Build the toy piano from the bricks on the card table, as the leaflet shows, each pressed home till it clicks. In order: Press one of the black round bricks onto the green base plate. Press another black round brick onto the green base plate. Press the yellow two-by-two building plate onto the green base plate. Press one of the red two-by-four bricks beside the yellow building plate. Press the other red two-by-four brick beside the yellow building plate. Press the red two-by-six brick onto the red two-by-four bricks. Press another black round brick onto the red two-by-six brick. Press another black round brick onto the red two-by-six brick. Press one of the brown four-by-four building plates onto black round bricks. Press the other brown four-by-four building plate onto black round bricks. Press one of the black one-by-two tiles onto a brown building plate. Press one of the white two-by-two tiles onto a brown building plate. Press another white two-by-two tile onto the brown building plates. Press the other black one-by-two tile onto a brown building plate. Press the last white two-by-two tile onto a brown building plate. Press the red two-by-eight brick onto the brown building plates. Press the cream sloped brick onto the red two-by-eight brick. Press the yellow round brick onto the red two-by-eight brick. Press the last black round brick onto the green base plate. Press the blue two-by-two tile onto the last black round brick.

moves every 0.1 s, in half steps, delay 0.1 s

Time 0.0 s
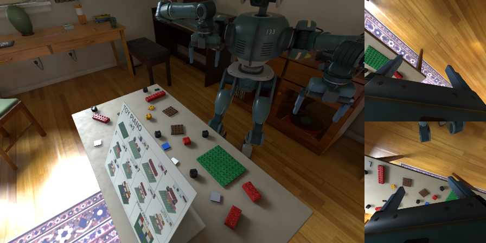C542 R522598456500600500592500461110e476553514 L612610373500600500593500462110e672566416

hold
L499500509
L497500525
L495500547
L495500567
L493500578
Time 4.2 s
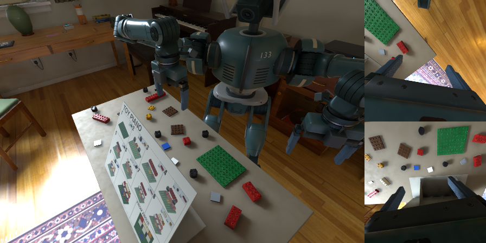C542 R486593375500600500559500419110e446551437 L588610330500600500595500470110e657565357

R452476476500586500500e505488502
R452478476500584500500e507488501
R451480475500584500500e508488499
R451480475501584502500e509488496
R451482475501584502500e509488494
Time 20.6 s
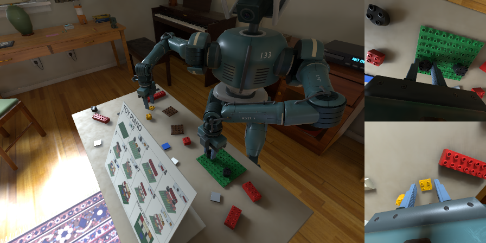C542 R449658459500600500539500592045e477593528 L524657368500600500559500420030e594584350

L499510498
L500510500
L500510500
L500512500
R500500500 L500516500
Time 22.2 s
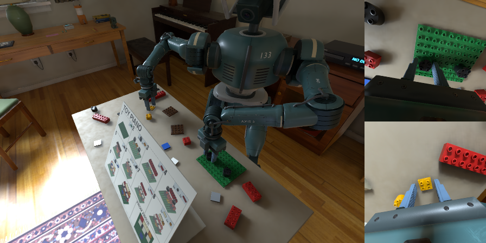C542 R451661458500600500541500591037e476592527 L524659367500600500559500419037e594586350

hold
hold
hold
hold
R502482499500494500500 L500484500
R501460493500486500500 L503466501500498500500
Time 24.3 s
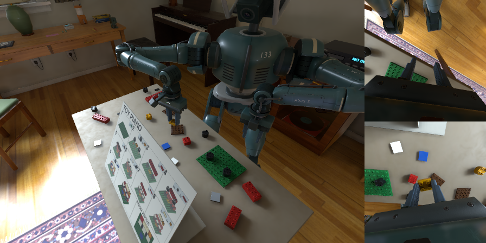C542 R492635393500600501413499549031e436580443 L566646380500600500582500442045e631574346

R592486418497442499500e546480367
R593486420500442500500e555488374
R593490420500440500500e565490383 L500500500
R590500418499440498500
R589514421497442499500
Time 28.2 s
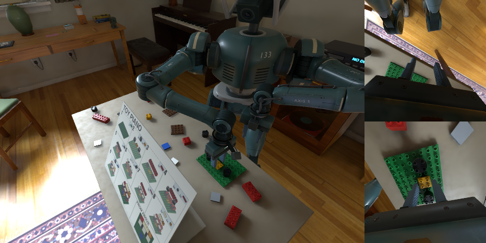C542 R531657359500600500419500441025e466590396 L566646380500600500582500442045e631575346

R500508500
R500514500
R500516500
R500514500
R500516500
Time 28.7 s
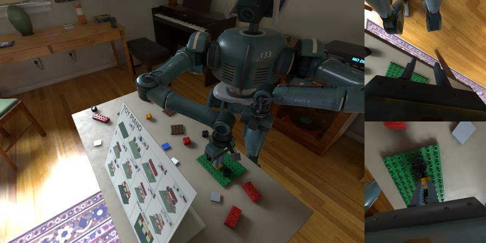C542 R531659359500600500419500441013e466591396 L566646380500600500582500442045e631575346

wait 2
R500508500
R502498499500498500500
R502482499500488500500e503482497
R506462493500472500500
R518450480500454500500
R534450462500438500540
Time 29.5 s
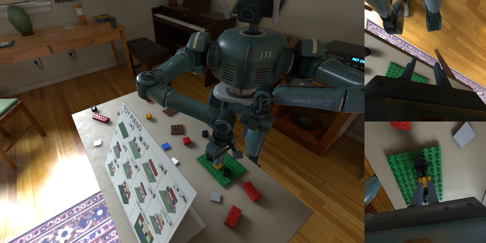C542 R532654358500600500428500430013e468587395 L566646380500600500582500442045e631575346

R549466446500426500540
R564484433500418500540
R568502427500416500540
R568512427500416500540
R564520429498418501535
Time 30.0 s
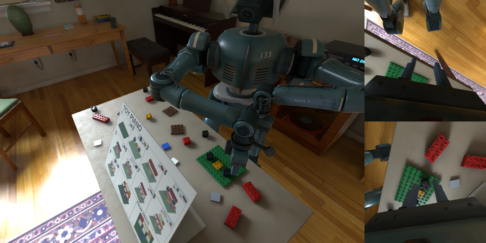C542 R546648342500600501489501401047e488586385 L566646380500600500582500442045e631575346

R559524437497424499500
R540530456497442499500
R520530475500464500500
R506520489498482501500
R503508497
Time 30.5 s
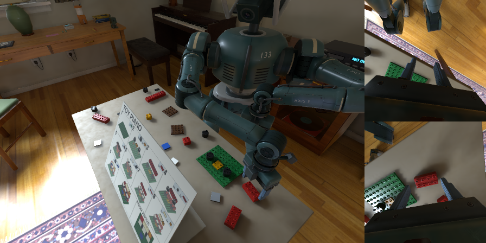C542 R557655330500600501540501408077e503590382 L566646380500600500582500442045e631575346

hold
hold
R497506499500502500500
R496512501
R496524501500502500500
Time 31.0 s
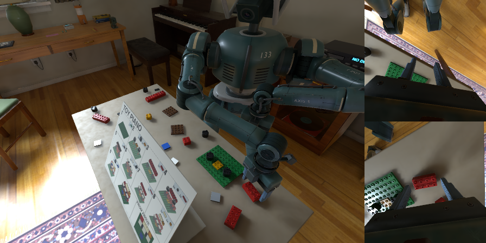C542 R557656330500600500540500409077e503591382 L566646380500600500582500442045e631575346

R498532501500502500472
R500526500
R500512500
hold
hold
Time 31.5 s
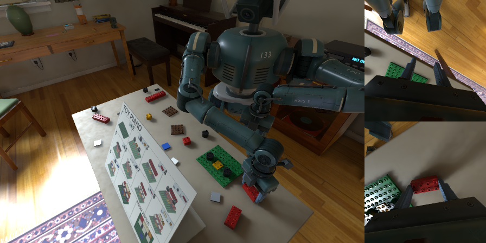C542 R556661331500600500540500408062e503593382 L566646380500600500582500442045e631575346

R498484501500498500500
R496466501500496500500
R484446509499492498500
R467438520500490500500
R442446532500488500500 L500500500
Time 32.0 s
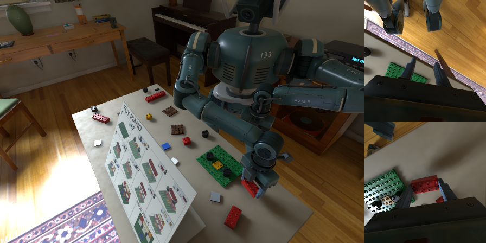C542 R553651332500600499544499410062e497588383 L566646380500600500582500442045e631575346

R422462542502484499500
R408482550502484499500
R406500551503484501500
R423518544501486502500
R444532531500490500500
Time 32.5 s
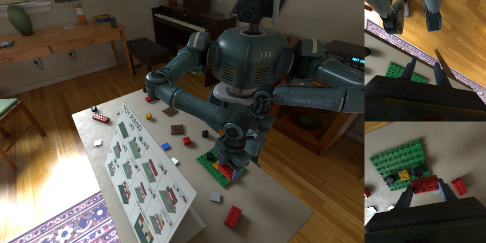C542 R531648344500600499556499417062e473585391 L566646380500600500582500442045e631575346

R468542517502492499500
R485542506
R498528501
hold
hold
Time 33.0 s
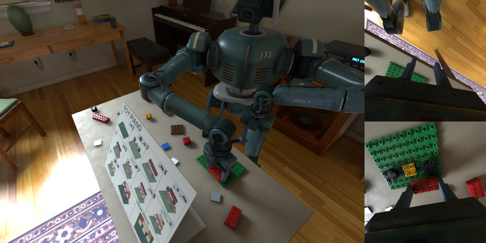C542 R527655347500600500559500419062e470589394 L566646380500600500582500442045e631575346

hold
R503500503
R506502504
R508502503
R505504502
R503510503
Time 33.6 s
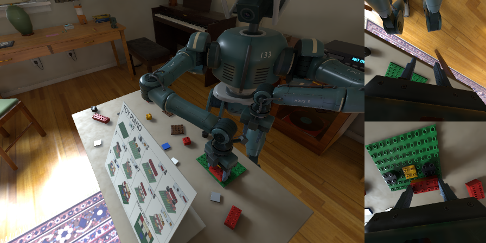C542 R529656347500600500559500419062e470589393 L566646380500600500582500442045e631575346

R501518502
R500518500
R500516500
R500514500
R500518500
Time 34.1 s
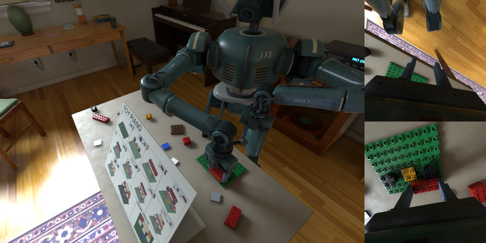C542 R529658347500600500559500419062e471591393 L566646380500600500582500442045e631575346

R500522500
R500526500
R500526500500500500500
R500522500
hold
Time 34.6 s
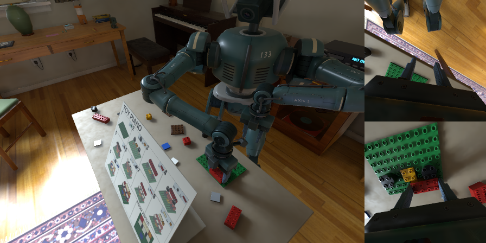C542 R529659347500600500559500419062e471591393 L566646380500600500582499442045e631575346

R500522500500500500500
R500520500
R500512500
R500502500500500500510
R500500500500500500507
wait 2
R500496500
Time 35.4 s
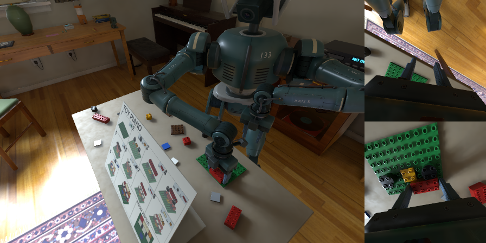C542 R529659347500600500559500419069e471591393 L566646380500600500582500442045e631575346

R500482500
R498460501500502500500 L499500498
R493436505500508500500 L493502483
R483422511500512500476 L486502465
R462420524500516500500 L475504439
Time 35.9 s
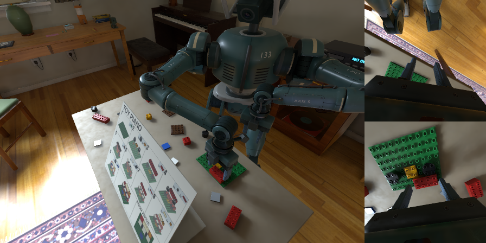C542 R528650348500600500556500417069e468585395 L566646378500600500582500442045e631575346

R438430538500518500500 L464504417
R415456551500520500500e427472566 L458506402
R402478561500522500500e421484582 L455506395
R393496567502522499500e420498595 L454506391
R391504568502522499500e427502603 L453506389
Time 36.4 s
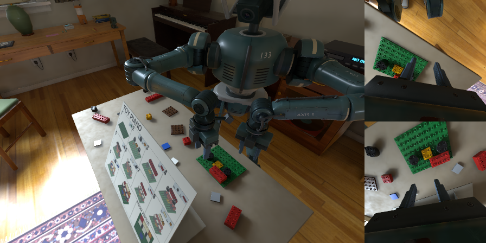C542 R508637360500600499540499409045e450579413 L556647354501600500582500442045e628577346

R391512568503522501500 L453506389
R391512568501522502500 L453504389e445510498
R390510568500522500500 L451506388
R391510568502522499500 L452510392
R393510567503522501500 L459514404
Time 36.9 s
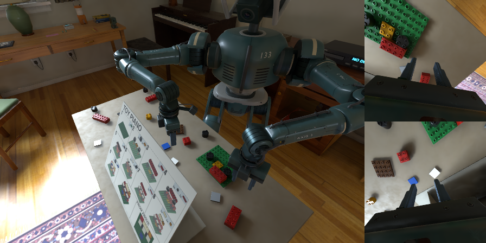C542 R480639378500600499522499402045e436582443 L544649326501600501582500442045e613582346

R391510568501522502500 L465518419
R395508566500522500500 L477522449
R393508567500522500500 L486524471
R395508566500522500500 L493516488
R393510567503522501500
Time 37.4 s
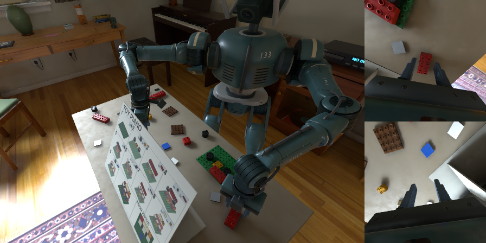C542 R452641395500600499502499400045e435585471 L538654311501600501582500442045e602587348

R391510568503522501500
R392508565500522500500
R392508565500522500500
R393508567500522500500
R393510567501522502500e513508533 Le501500502
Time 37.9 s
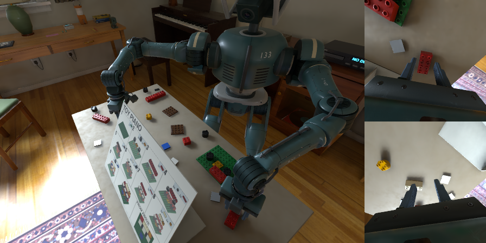C542 R424643412501600500482500402045e440585487 L538654310501600500582500442045e602587348

R393510567501522502500
R393512567500522500500
R397514565500522500500
R404524560501520502500
R416532549501518502500
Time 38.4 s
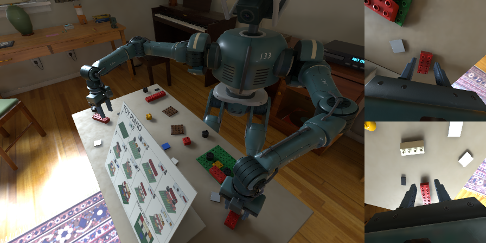C542 R396647430501600500462500407045e441586489 L538654310500600500582500442045e602587347

R444540531501514502500
R470540516501508502500
R489528504501504502500
hold
R500502500
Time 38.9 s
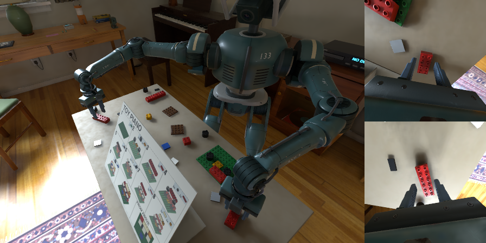C542 R386655436500600500454500411045e440586486 L538654310501600500582500442045e602587347

hold
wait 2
L501504502500498500500
L501508502501496502500
L503518501
L500524500500500500472
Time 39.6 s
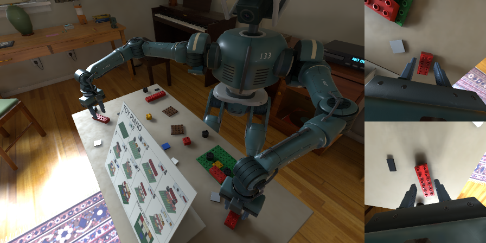C542 R386655436500600500454500411045e440586487 L538656311500600500583500444045e602588347

L500520500
hold
hold
hold
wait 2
L499484503500510500500
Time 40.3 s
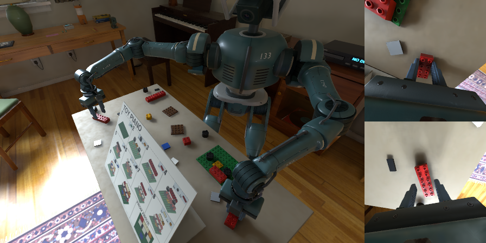C542 R386655436500600500454500411045e440586487 L538659311500600500582500443030e602590348

L496466510500524500500
L487454531500548500500
L479454554500568500500
L472458570500580500500e502472499
L470466575500580500500e496472501
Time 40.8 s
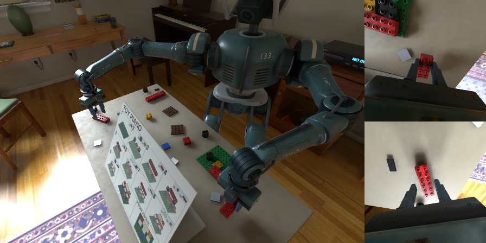C542 R386655436500600500454500411045e440586487 L535649319500600500554500416030e603584347

L468472580502582499500e491480504
L468478582502582499500e484488504
L466480583500582500500e481490506
L466486581500582500500e475490508
L466494583500584500500
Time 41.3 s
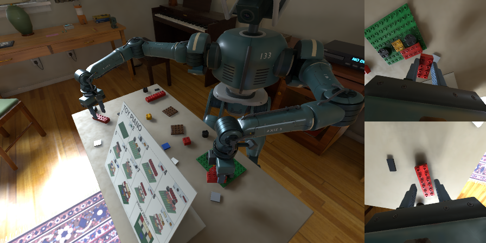C542 R386655436500600500454500411045e440586486 L526643340500600500483500401030e599580348

L469504577502580499500
L473524567502576499500
L480540551500566500500
L488550529500548500500
L494548513501532502500e494520502
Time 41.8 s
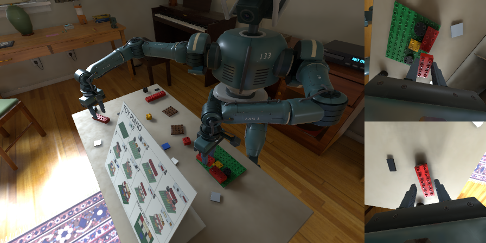C542 R386655436500600500454500411045e440586487 L519648357500600500425500433030e592585350

L498530501501514502500
L500510500500504500500
hold
hold
L508500499
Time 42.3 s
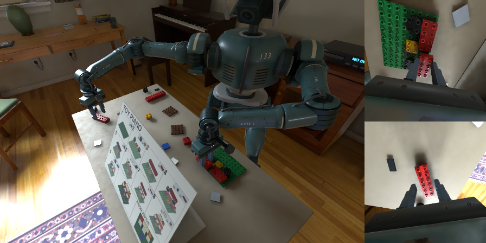C542 R386655436500600500454500411045e440586487 L519653357500600500419500441030e592586351

L513500499
L513502499
L511504500
L506510500
L502518499
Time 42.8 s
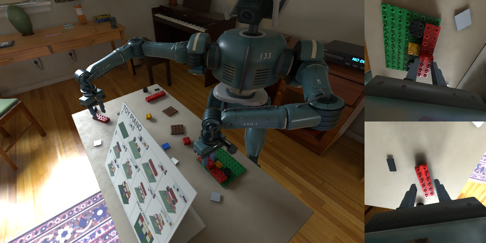C542 R386655436500600500454500411045e440586487 L521654357500600500419500441030e595586350

L500518500
L500514500
L500516500
L500520500
L500522500
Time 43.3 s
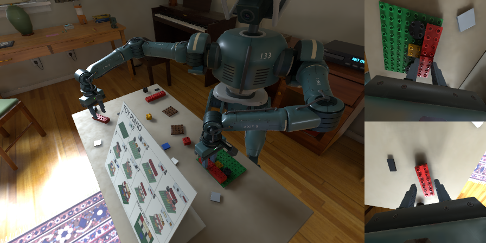C542 R386655436500600500454500411045e440586487 L521656357500600500420500441030e595588350

L500526500
L500526500
hold
hold
R497506499500496500500 L498512501
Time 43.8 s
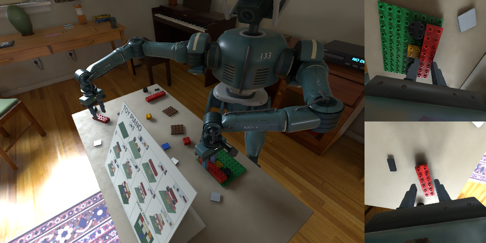C542 R386655436500600500454500411045e440586486 L521657357500600500420500441030e595588350

R493514499499494498500 L498502501500500500510
R495530498 L499500503500500500505
R497538499500498500472
R500530500 L500498500
hold
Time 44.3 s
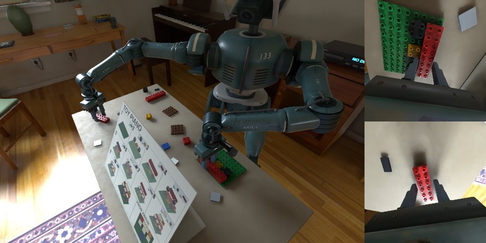C542 R385662436500600500457500410033e439587484 L521657357500600500420500441035e595588350

R500502500
hold
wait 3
R503482497 L500488500
R513464490 L501476502
R536452472 L509468507
